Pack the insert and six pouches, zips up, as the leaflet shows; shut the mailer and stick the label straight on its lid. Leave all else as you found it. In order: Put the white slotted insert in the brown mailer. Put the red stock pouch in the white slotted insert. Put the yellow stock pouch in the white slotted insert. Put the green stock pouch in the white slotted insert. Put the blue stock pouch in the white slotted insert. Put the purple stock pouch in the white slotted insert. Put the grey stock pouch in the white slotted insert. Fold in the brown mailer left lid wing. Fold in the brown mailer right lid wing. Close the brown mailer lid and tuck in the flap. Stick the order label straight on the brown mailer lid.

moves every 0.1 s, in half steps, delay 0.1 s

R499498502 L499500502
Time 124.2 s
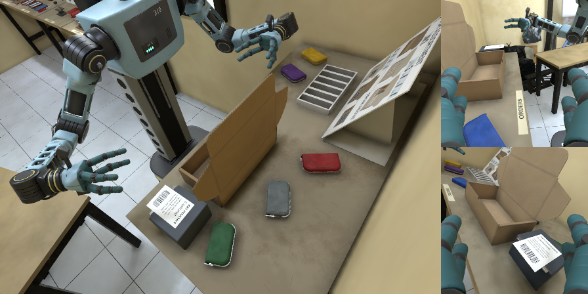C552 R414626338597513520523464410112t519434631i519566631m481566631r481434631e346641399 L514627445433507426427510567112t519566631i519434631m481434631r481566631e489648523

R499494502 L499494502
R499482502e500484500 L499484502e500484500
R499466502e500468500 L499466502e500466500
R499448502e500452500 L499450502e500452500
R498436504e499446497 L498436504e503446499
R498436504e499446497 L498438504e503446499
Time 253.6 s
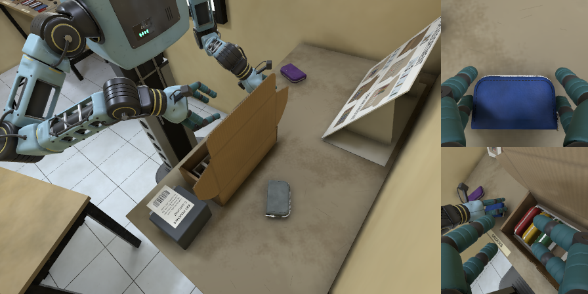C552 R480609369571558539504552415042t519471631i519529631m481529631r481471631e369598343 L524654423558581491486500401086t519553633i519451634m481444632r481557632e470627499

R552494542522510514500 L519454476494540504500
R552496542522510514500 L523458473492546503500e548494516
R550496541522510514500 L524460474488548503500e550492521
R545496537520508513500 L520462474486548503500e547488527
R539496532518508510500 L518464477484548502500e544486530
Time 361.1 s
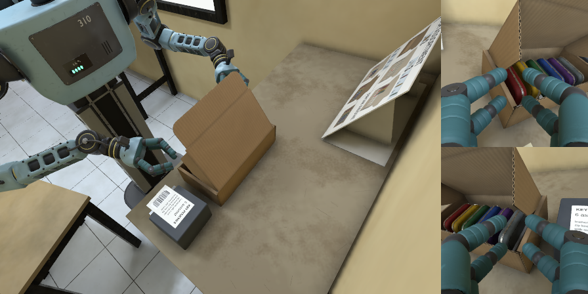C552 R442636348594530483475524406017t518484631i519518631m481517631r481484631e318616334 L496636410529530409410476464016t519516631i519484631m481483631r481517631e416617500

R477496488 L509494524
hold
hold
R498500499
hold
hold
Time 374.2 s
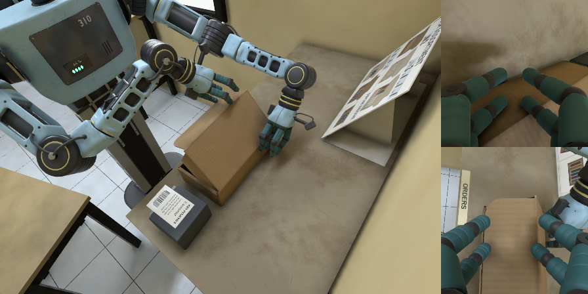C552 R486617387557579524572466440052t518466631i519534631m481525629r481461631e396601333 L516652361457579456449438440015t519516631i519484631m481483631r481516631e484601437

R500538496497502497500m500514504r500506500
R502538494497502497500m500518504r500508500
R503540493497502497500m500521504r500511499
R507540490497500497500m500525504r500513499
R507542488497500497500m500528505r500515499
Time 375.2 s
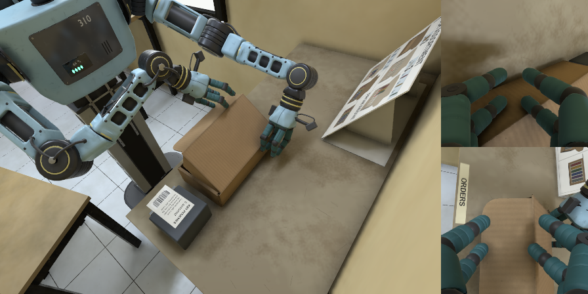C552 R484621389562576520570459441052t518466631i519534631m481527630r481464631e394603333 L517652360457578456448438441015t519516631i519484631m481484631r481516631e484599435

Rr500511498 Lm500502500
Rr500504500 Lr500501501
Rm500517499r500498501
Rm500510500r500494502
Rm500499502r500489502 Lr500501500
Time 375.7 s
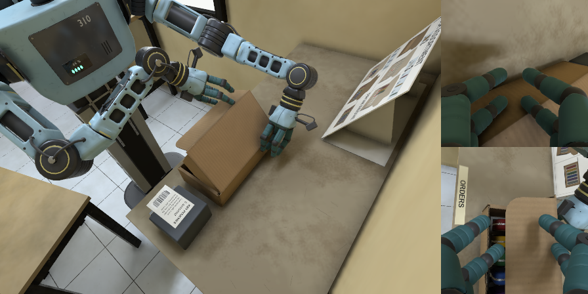C552 R484619390563575519569456442052t518466631i519534631m481559629r481479629e394603333 L517652360457578455448438441015t519516631i519484631m481484631r481516631e484599435

Rm500489504r500489502 Lr500501500
Rm500482504r500491501 Lm500501500
Rm500477504
R508512492509500510500m500473504
R510506491m500472503 Lm500501500
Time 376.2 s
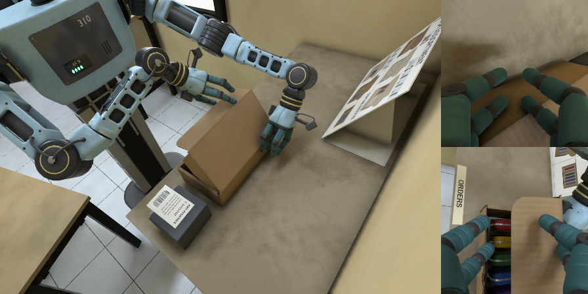C552 R484619390564574518568455442052t518466631i519534631m481553630r481467631e394603332 L516652361457578455448438441015t519516631i519484631m481484631r481516631e484600436

R515490491510500513500m500477501
R517470492512500514500m500487500
R517450490511500516500 Lr500501500
R517436490513500516500m500494499r500506500 Lm500499500
R519430486515498520500m500495499
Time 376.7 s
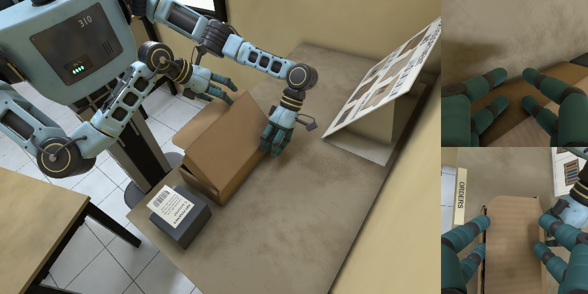C552 R486616388559578521571463440052t518466631i519534631m481530632r481461631e397600333 L517652360457579456449438441015t519516631i519484631m481485631r481516631e484600436

R523432482518500523500m500505500r500502500 Lr500499500
R532448472522500525500m500508500
R538466466524500526500m500508500
R539484465522500525500
R532494470518500519500
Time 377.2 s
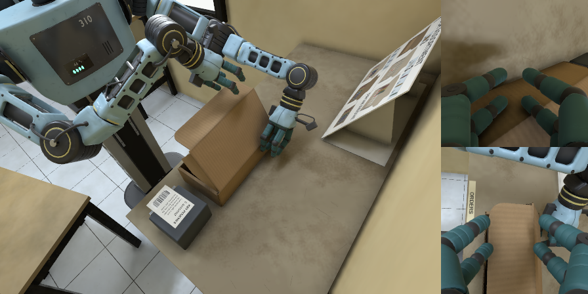C552 R493604383544583534576486436052t518466631i519534631m481532631r481466631e406589337 L517652361457579455449438441015t519516631i519484631m481484631r481516631e484600437

R520500478512500512500
R510500487
hold
hold
hold
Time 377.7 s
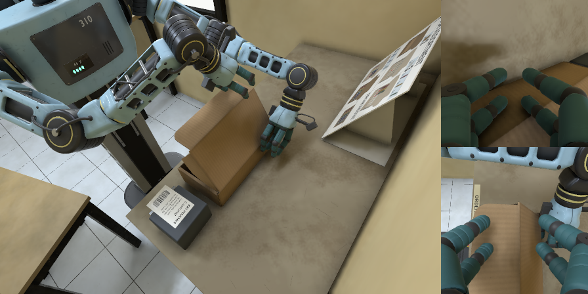C552 R497603379538584540577496436052t518466631i519534631m481534631r481466631e408587339 L517652361457579455449438441015t519516631i519484631m481484631r481516631e484600437

R496504500499502502500
R493510501
R490520502501502503500
R488528502503502503500
R488534502503502503500
R490534502503502503500
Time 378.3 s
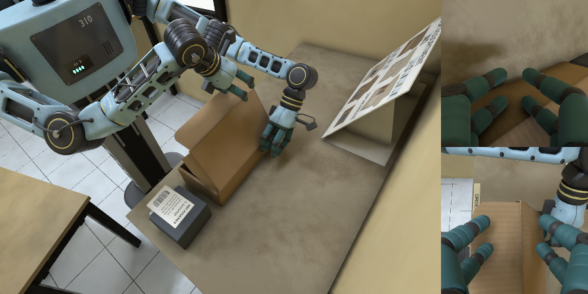C552 R496607379537584540576498435052t518466631i519534631m481534631r481466631e407589339 L517652361457578455449438441015t519516631i519484631m481484631r481516631e484600437

R489534504503500503500e493512497
R489532506r500499500
R486530507
R484530511498500499500r500498500
R482528512495500496500
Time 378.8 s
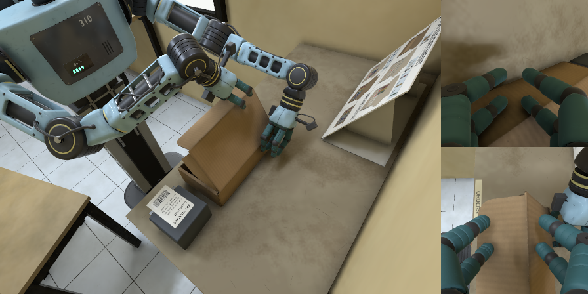C552 R494614381535584541576501434052t518466631i519534631m481534631r481466631e405593338 L517652361457578455449438441015t519516631i519484631m481484631r481516631e484600437

R482526512493500491500
R481526514488500486500
R481526514486500483500
R481526514483500479500
R482526512483500479500
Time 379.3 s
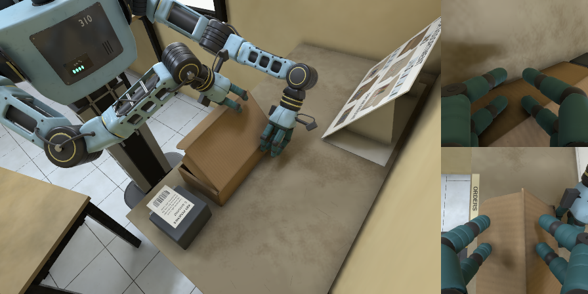C552 R491620383542584535575490435052t518466631i519534631m481534631r481464631e400599336 L517652361457578455449438441015t519516631i519484631m481484631r481516631e484600437

R484526513483500479500r500502501
R484524511486500483500
R488518508490498487500r500503501
R492512503493498491500
Rr500502500
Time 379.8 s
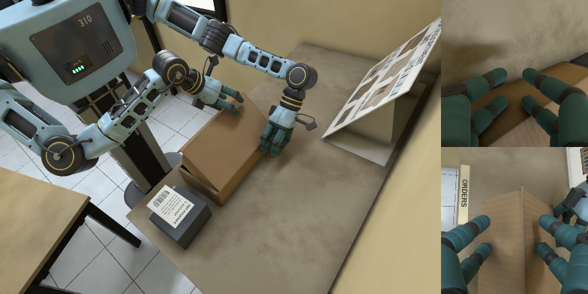C552 R489624385552581526573474437052t518466631i519534631m481534631r481465632e396603335 L517652361457578455449438441015t519516631i519484631m481484631r481516631e484600436

hold
hold
hold
R498504499498500499500
R498508499497500497500r500501499
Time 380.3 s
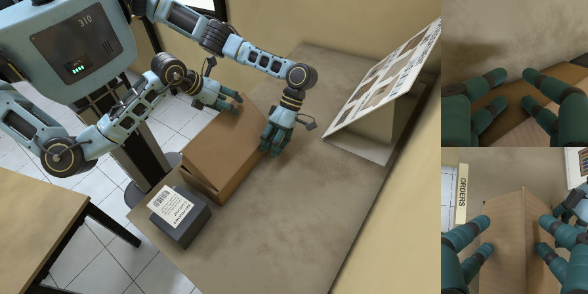C552 R489625386553581526573472437052t518466631i519534631m481534631r481466631e396603335 L517652361457578455449438441015t519516631i519484631m481484631r481516631e484600436

R497516501494500493500
R498522499491500490500
R498526499490500489500
R496528498490500487500
R496530498490500487500r500500501
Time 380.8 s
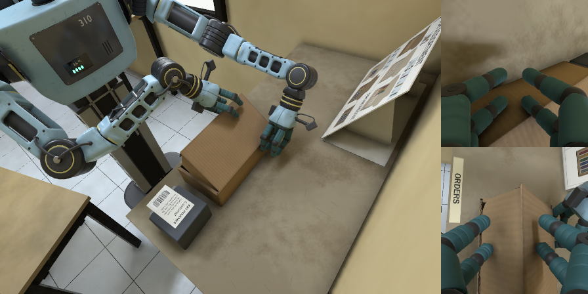C552 R489629386558579521571464439052t518466631i519534631m481534631r481466630e394605335 L517652361457578455449438441015t519516631i519484631m481484631r481516631e484600436

R496532498492500488500
R496532500491500490500
R495530502493500491500
R495528502494500493500r500503500
R495526502
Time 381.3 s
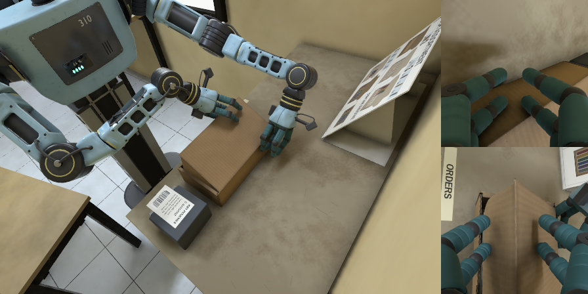C552 R488635386563575517568456441052t518466631i519534631m481535631r481464631e391608335 L517652361457579455448438441015t519516631i519484631m481484631r481516631e484600436

R495522502
R497516501r500504500
Rr500505500
Rm500498500
Rm500497500r500505500
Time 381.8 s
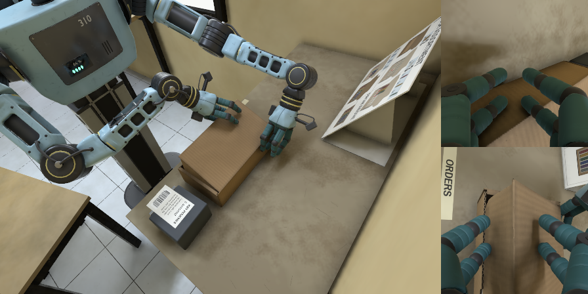C552 R487637387564575516567455442052t518466631i519534631m481536631r481464631e390610335 L517652361457579455448438441015t519516631i519484631m481484631r481516631e484600436

Rr500506500
hold
Rm500496500
R499504497t500495500i500505500m500501501r500501500
R498504499503500503500m500502501
R498506499506500507500m500503501r500500499
R495506502510500513500m500502500e507494499
R494508504513500514500r500499500
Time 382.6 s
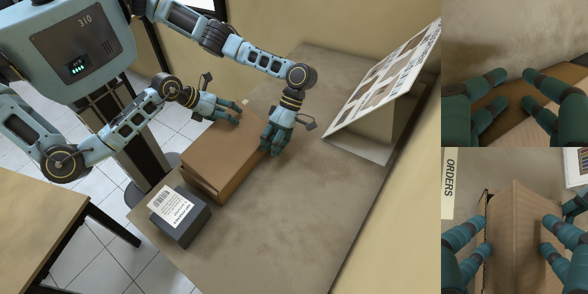C552 R487638387563576517568456441060t518462631i519538631m481539631r481464631e390610335 L517652361457579455449438441015t519516631i519484631m481484631r481516631e484600436

R491510505514500517500r500498500
R491514507513500514500m500496500r500497500
R488520508512500514500m500495500
R488528508m500494500
R488534508m500493500 L497494501
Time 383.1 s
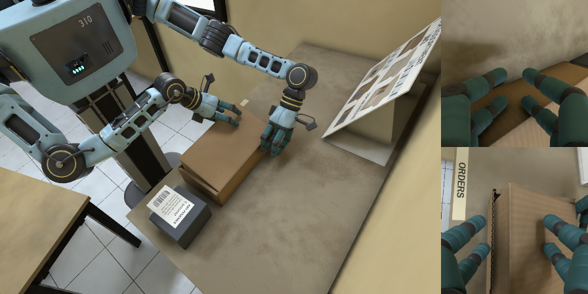C552 R485640388556580524572468438061t518461631i519539631m481543631r481462631e390610336 L517652361457579455449438441015t519516631i519484631m481484631r481516631e484600437

R489534506m500492500 L501486503
R491530505m500491500 L507476505
R491518505m500490500 L511462509
R492504503m500490500 L515448515
R491484505m500490500 L515436520
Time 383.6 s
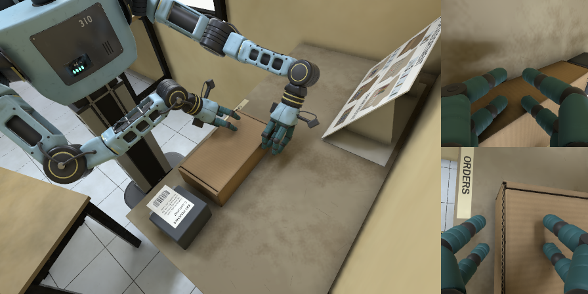C552 R484646389555580524572469438061t518461631i519539631m481542631r481461631e389612337 L518648361457579455448438441015t519516631i519484631m481484631r481516631e485599438

R488462508 L514430523
R486446512m500495500 L510438522
R486442512m500503500 L507450518
R487454510m500505500e511484494 L503468512
R491470505m500505500 L499482506
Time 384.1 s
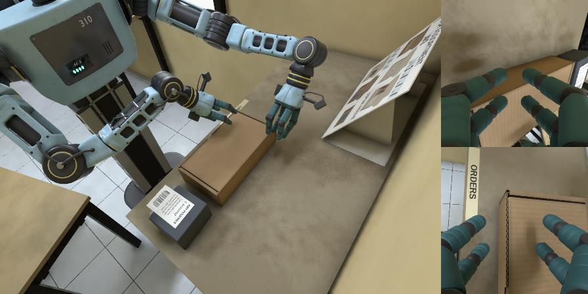C552 R482638391554580525572470438061t518461631i519539631m481535631r481461631e390610336 L522636366457579455448438441015t519516631i519484631m481484631r481516631e488596441

R495484502
Rm500502500
hold
hold
hold
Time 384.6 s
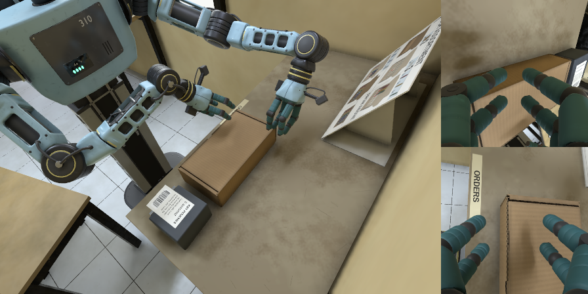C552 R481635392554580525572470438061t518461631i519539631m481539631r481461631e391609335 L522635366457579455449438441015t519516631i519484631m481484631r481516631e488596441

R483498493497502501500t500512500i500488500m500488500r500512500
R465496481496506500500
R439496460487510501500t500512500i500488500m500488500r500512500
R418496438480512500500i500489500m500489500r500511500
R406500420472516499500t500506500i500494500m500495500r500505500
R401504407464518498500t500505500i500495500m500495500r500505500e434492441
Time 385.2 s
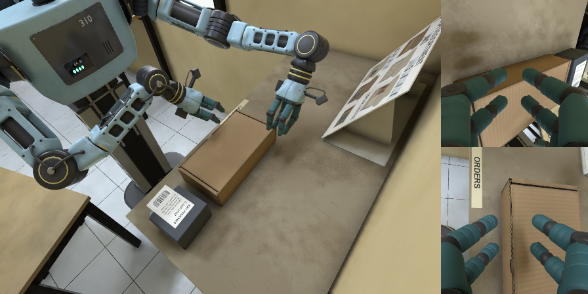C552 R471634385555582515569465436032t518476631i519524632m481524631r481476631e382610328 L522635366457578455449438441015t519516631i519484631m481484631r481516631e488596441

R404510400460518498500t500503499i500495498m500496499r500503499e432486440
R407512392456518496500t500506498i500490497m500490498r500509498
R410518391456516496500t500501500i500499500m500499500r500501500
R410522390455514494500i500502501
R410526391457514494500t500498501e404478454
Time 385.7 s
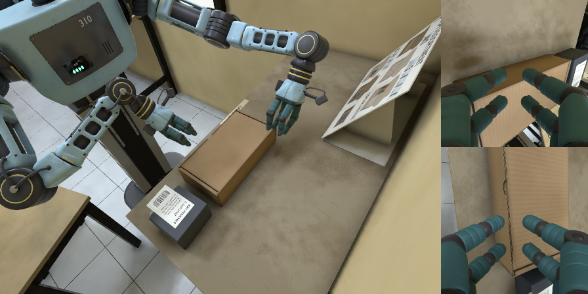C552 R454636365558581488561448440018t518482630i519516630m481517630r481482630e369608319 L522635366457578455449438441015t519516631i519484631m481484631r481516631e488596441

R407528392459512493500r500499501e396472459
R405530396461512494500e391466464
R407530401464510493500
R418524417470508494500
R434518437476506494500
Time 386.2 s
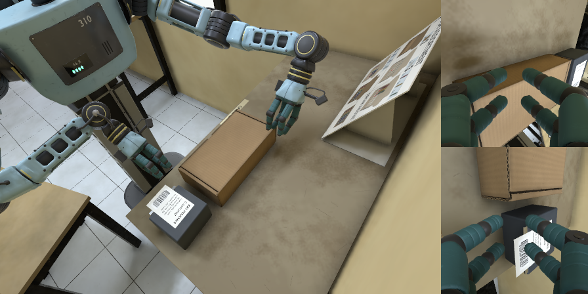C552 R433642341560569460553428455023t518480631i519520631m481520631r481480631e343601310 L522635366457578455449438441015t519516631i519484631m481484631r481516631e488596441

R458512462
hold
hold
hold
hold
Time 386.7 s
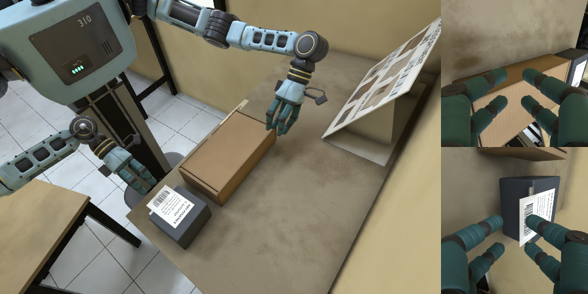C552 R426644334560565453550424460023t518480631i519520631m481520631r481480631e336599310 L522635366457579455448438441015t519516631i519484631m481484631r481516631e488596441

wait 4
R499500502
hold
hold
R503504497
R510508491
R518512484498500499500
R525514478t500505500i500495500m500496500r500506500
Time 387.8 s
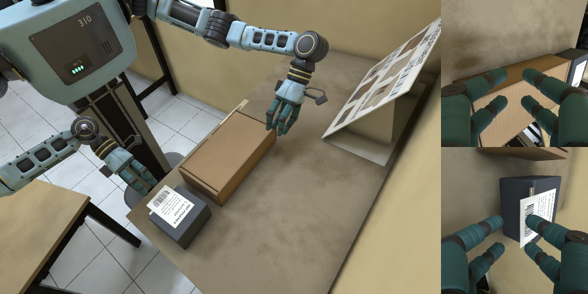C552 R427645334560565453550424460023t518480631i519520631m481520631r481480631e337599310 L522635366457579455448438441015t519516631i519484631m481484631r481516631e488596441

R528510475
R527506477t500505500i500495500m500496500r500506500
R520502485t500505500i500495500m500496500r500506500
R513500490t500505500i500495500m500496500r500506500 Lm500501500r500499500
Rt500505500i500495500m500496500r500506500 L497498503497504497500t500495498i500506498m500507497r500492497
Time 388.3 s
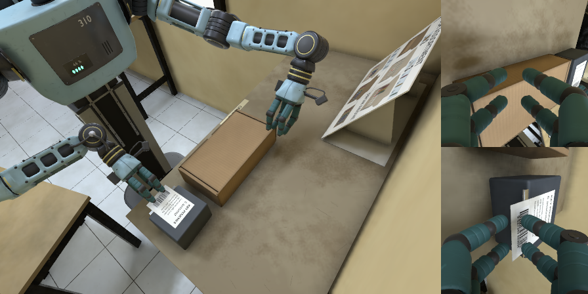C552 R432647329560564452550423460012t518486631i519514631m481515631r481487631e339599310 L522635366457579455448438441015t519516631i519484631m481484631r481516631e488596441

Rt500505500i500495500m500496500r500506500 L494496504496510494500t500498500i500502501m500502500r500498500
Rt500505500i500495500m500496500r500505500 L491496507492520488500t500495498i500507498m500508497r500492497
Rt500505500i500499500m500496500 L487494510487528484500t500501501i500498501m500498501r500501501
R498498499t500501500i500497499m500499500r500503499 L484494511483534479500i500498501r500503501
R498494499t500506496i500488494m500490495r500511494 L484494511481538479500
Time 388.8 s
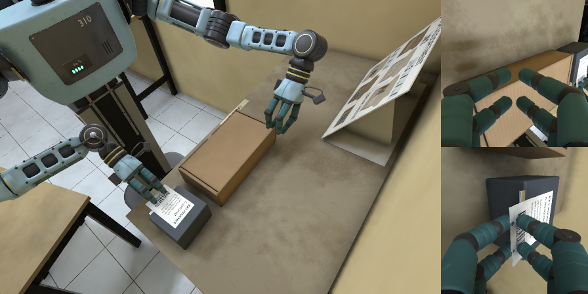C552 R433647328560564452550423460001t518493632i519510632m481511631r481493632e339599310 L521634367458579456440439448007t519512630i519489630m481490629r481510630e488596442

R497482501t500511493i500479489m500482490r500520489e505490493 L483492510482538477500
R497470501t500514492i500475486m500477487r500523486 L483494510482540477500
R497454503m500479488r500521487 L482492512482540477500
R498440506r500520488 L479492513482540477500
R505430509m500479488r500518489 L479492513480540476500
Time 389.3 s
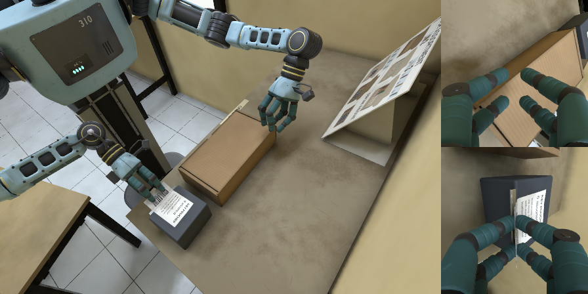C552 R433642328560564453550423460000t518496629i519507630m481508630r481498630e340597308 L518633369459580457418447479012t519514631i519486631m481486631r481514631e487599448

R514426513 L482492512480540476500
R528424527 L484494511481540479500
R539428541e581504500 L484492511481540479500
R556440557 L484492511482540477500
R571454568 L482492512482540477500
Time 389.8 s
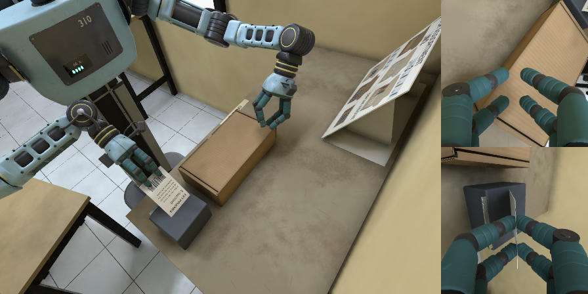C552 R438627333560564453550423460000t518496629i519507630m481508630r481498630e352597307 L514632371460581457409461512012t519514631i519486631m481486631r481514631e487601452

R587472577500502500500 L482492512482540477500
R597484579e639522557 L482492512481538479500
R603494584500502500500e635514567 L484494513481538479500
R605498584498502499500e625506573 L483492510480540476500
R605498584e615500582 L482492512482540477500
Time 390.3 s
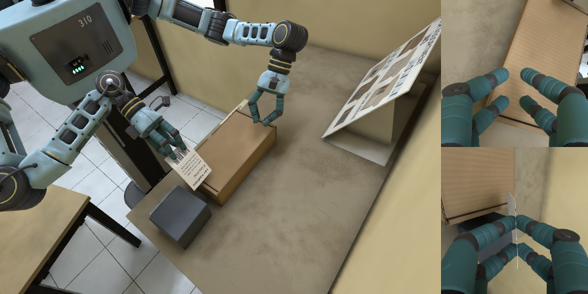C552 R458622348559565451550424459000t518496629i519507630m481508630r481498630e381601319 L511631373461582457411480542012t519514631i519486631m481486631r481514631e486602457

R604498582501502498500e603496586 L483492510482538477500
R596498576501502498500t500511495i500477486m500478488e588492584 L483494508485532480500e502496516
R584500567e570490576 L486496507488526486500
R560500548 L489496504492516492500
R538500529
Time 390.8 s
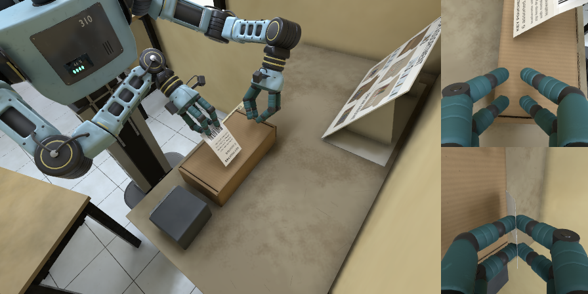C552 R479622364557565450550424459000t518496629i519507630m481508630r481498630e399599335 L508630375463582456423498563012t519514631i519486631m481486631r481514631e486602461

R516500513 L496498500499504497500
hold
R500500500
hold
hold
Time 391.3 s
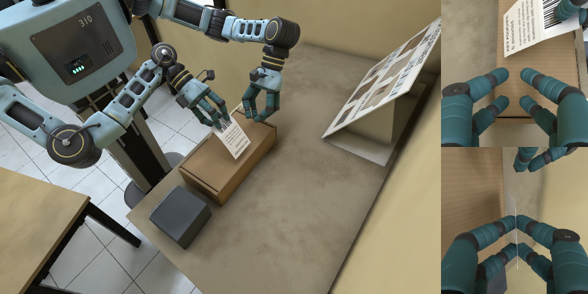C552 R483622367558564450549423459000t518496629i519507630m481508630r481498630e401599337 L508629375463582457424500565012t519514631i519486631m481486631r481514631e486602461

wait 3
R496498498
hold
hold
R496502498
R496508498
R494520499t500510495m500478487r500517490
R491528501
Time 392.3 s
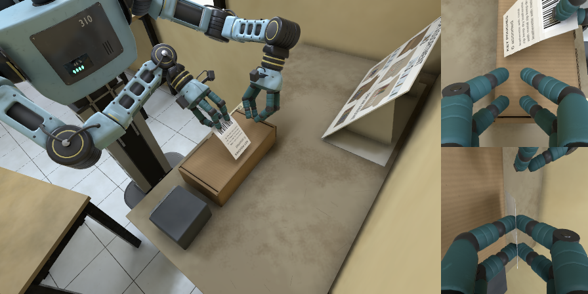C552 R483623366558564450549423459000t518496629i519507630m481508630r481498630e400600337 L508630375463582457424500565012t519514631i519486631m481486631r481514631e486602461

R487534505
R483536510
R478538515
R475538518
R474542519
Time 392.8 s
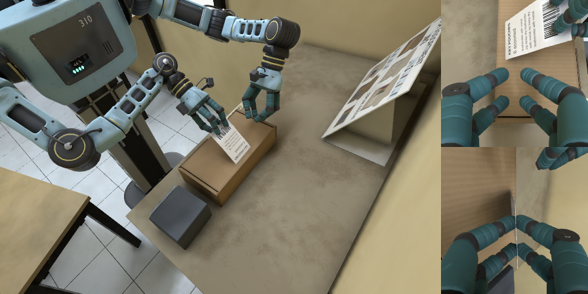C552 R480631368558564450549423459000t518496629i519507630m481508630r481498630e398604338 L508630375463582457424500565012t519514631i519486631m481486631r481514631e486602461

R474542519e491516505
R478542517e491514505
R481538514e493512506
R485528509
R489518504
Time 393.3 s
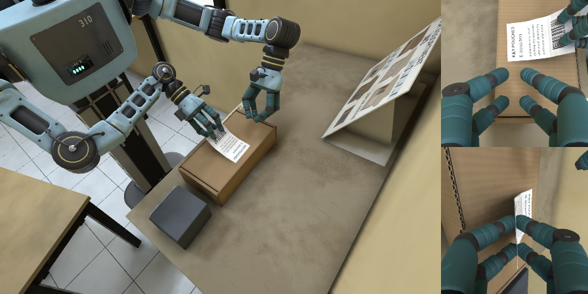C552 R476639371558564450549423459000t518496629i519507630m481508630r481498630e396606339 L508629375463582457424500565012t519514631i519486631m481486631r481514631e486602461

Ri500476485
hold
hold
hold
R497498501500502500500 L489500491
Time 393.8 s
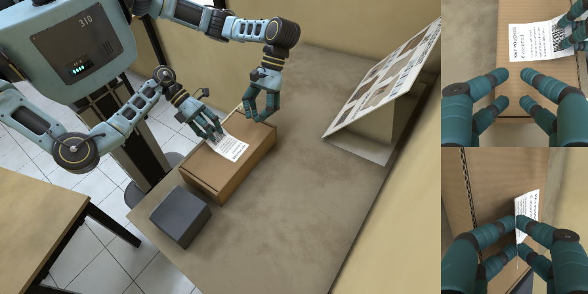C552 R475641372558564450549423459000t518496629i519507630m481508630r481498630e396607339 L508630375463582457424500565012t519514631i519486631m481486631r481514631e486602461

L480504481
R499498502500504500500 L463510464
R500498500501506498500 L450514450
R500498500501506498500m500477486r500516491 L437518438500498500500
R502500501500506500500 L433520434
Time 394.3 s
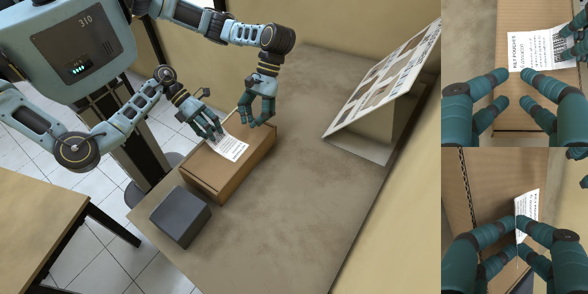C552 R475641372557564449548423458000t518496629i519507630m481508630r481498630e396607340 L503631371463582457424500565012t519514631i519486631m481486631r481514631e485603458

L434520437
R499500502500504500500 L440518442
R499498502 L455512457
L470508469
L483502484
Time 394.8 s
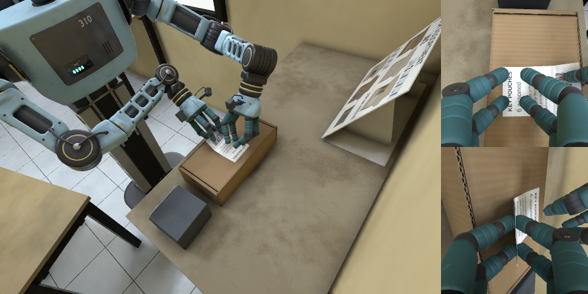C552 R476641372556564448547423456000t518496629i519506630m481508630r481497630e397607342 L490636358463582457424500565012t519514631i519486631m481486631r481514631e482607450

hold
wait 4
L499500502
hold
hold
hold
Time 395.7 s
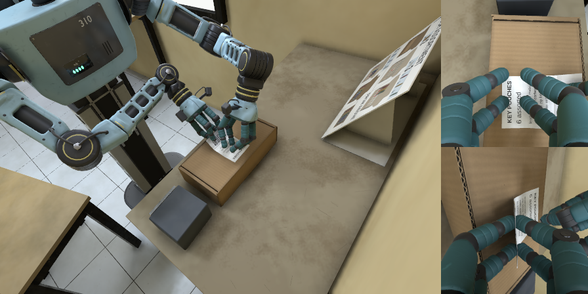C552 R476641372556564448547423456000t518496629i519506630m481508630r481497630e397607342 L489636356463582456424500565012t519514631i519486631m481486631r481514631e482608450

L500506500
L501514498
L503524497500502500500
L503532497
L503532499
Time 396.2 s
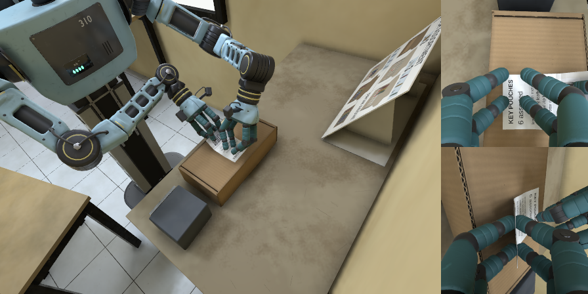C552 R476641372556564448547423456000t518496629i519506630m481508630r481497630e397607342 L490639356462582457424500565012t519514631i519486631m481486631r481514631e481608449

Rt500507497i500482490m500482490r500512494 L500528500
R498498499t500502499i500494497m500494497r500504498 L498516499
R498496499t500499500i500501500m500501500r500499500 L498512499500500500500
R499496497t500497500i500503500m500504500r500497500 L498512499
R499494497t500495500i500505500m500505500r500496500 Lm500500501
